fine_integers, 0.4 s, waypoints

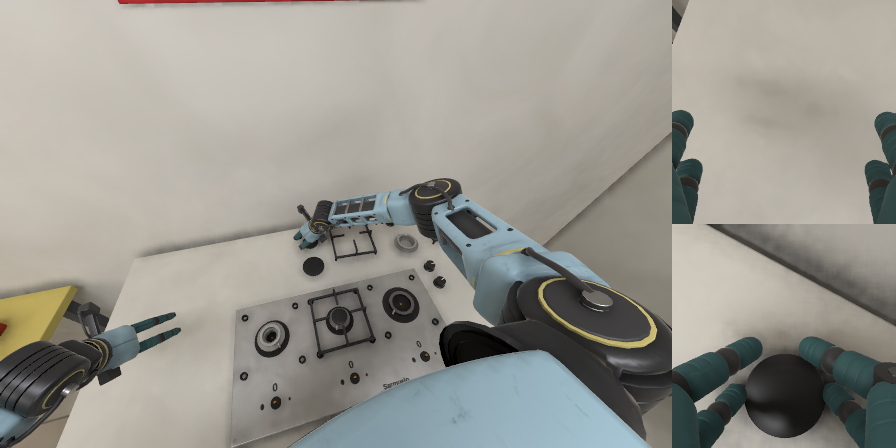R 630 -199 24, 47 13 -88, 27 -96 0, 22, tips 18 -21 129, 19 17 129, -19 35 131, -19 -34 131. L 460 271 134, 50 0 -87, 0 -100 0, 112, tips 19 66 131, 19 -66 131, -19 -66 131, -19 66 131. Base. Camera 123 -37 670, 59 -33 -74, -48 -87 0
63001,-19931,2372,-29505,-4022,-7598,2214,1845,-2109,12897,1857,1725,12852,-1857,3472,13087,-1857,-3387,13095,46016,27061,13437,30328,15,8129,11170,1858,6607,13106,1857,-6607,13105,-1857,-6609,13104,-1857,6609,13104,0,0,0

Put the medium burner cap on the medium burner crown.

62934,-19959,3539,-29519,-4013,-7598,1819,1844,-2028,12883,1857,1494,12691,-1857,1766,12815,-1857,-1656,12815,46033,27057,13427,30322,18,8124,11170,1858,6612,13103,1857,-6616,13100,-1857,-6616,13100,-1857,6616,13100,-13,2,1
